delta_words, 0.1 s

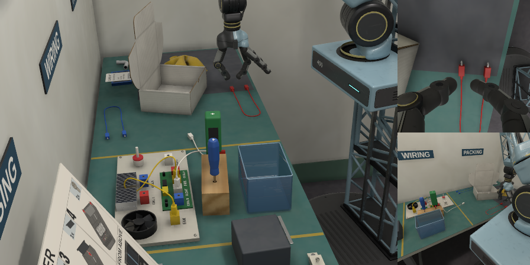R 88 824 1900, 0 100 -1, 99 0 14, 21, tips 0 -23 175, 30 124 157, 0 21 178, -30 124 157. Base. Camera 893, -2 49 87, 100 5 0

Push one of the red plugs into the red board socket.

R left 1 down 4 open 1t500500500i500499501m500500500r500499501 B500500500
